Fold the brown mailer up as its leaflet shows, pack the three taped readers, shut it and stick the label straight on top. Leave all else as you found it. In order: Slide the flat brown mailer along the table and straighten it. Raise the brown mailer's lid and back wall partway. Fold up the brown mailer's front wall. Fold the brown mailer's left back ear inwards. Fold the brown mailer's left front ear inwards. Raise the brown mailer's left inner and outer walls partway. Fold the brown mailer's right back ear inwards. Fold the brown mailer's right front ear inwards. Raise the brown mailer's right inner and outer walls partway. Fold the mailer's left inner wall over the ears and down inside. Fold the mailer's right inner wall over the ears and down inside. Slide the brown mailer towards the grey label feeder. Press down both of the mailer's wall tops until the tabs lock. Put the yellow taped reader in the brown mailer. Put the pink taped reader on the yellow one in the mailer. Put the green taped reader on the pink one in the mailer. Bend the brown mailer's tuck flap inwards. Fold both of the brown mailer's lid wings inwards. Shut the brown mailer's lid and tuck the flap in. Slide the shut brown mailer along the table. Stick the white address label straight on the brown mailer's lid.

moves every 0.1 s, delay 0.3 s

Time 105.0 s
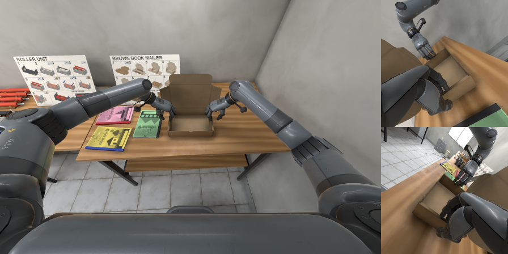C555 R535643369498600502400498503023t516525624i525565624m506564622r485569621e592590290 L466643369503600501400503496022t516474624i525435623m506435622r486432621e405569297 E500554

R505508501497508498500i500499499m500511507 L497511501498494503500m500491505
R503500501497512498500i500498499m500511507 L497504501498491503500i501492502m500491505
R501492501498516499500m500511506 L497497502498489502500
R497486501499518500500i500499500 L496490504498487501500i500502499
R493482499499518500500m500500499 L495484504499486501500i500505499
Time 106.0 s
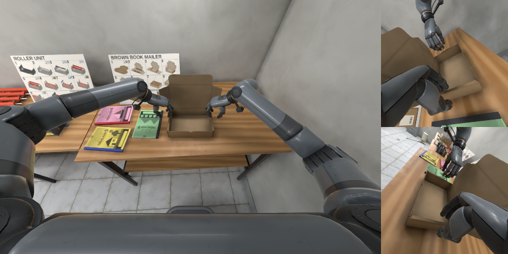C555 R533635366499600500408499539029t516525624i525568625m506573627r485569621e599591281 L463636368501600499405500468029t516474624i526431625m506426628r486432621e397562290 E500554

R477499493500517501500 L480498513500485500500
R476499492500518501500 L479498513500486499500
R476500492500518501500 L479499513500486499500
R476500493500517501500 L479500513500486500500
R476501493500517501500e483512500 L479501513499486500500
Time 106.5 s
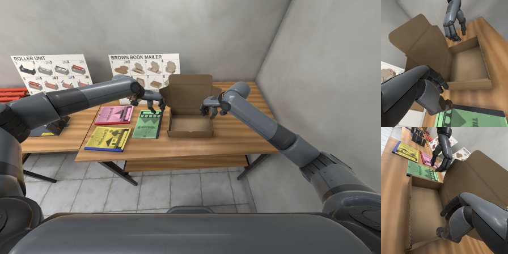C555 R523632363498600500426499567027t516525624i525568625m506569625r485569621e597596278 L454633374502600498418500443026t516474624i525432624m506432624r486432621e394557288 E500554

R477500493500518500500 L479500514499486500500
R476500493500518500500 L479499514500485500500
R476500493500517501500 L479499513500485500500
R476500493500517501500 L480499513500486500500e500496500
R477500493500517500500 L481500512500487500500e501497502
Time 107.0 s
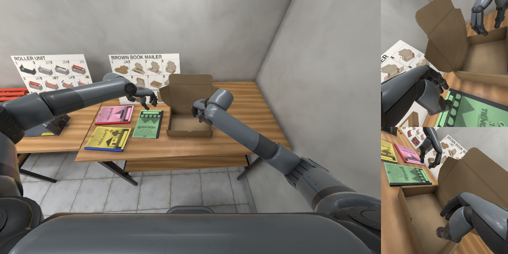C555 R510632359497600501452498588027t516525624i525568625m506569625r485569621e588603277 L443632381503600497436500423026t516474624i525432624m506432624r486432621e393557287 E500554

R477500493500517500500 L483499511500488500500e501499502
R480500494500515501500 L486500509499490500500e502501503
R483499495500512501500 L489499508500492500500e502499503
R488500496500509500500 L492500505500494501500e501500501
R493500497500506500500 L494500504500496501500
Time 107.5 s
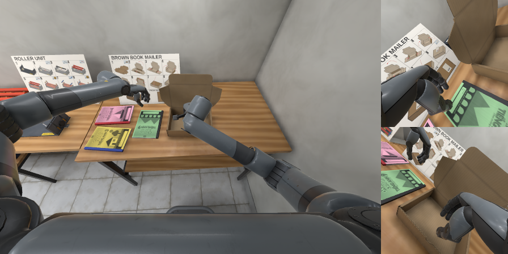C555 R497632355496600502483498599027t516525624i525568625m506569625r485569621e573609278 L432632387505600497458499409026t516474624i525432624m506432624r486432621e393556287 E500554

R497500498
R499500500
hold
hold
hold
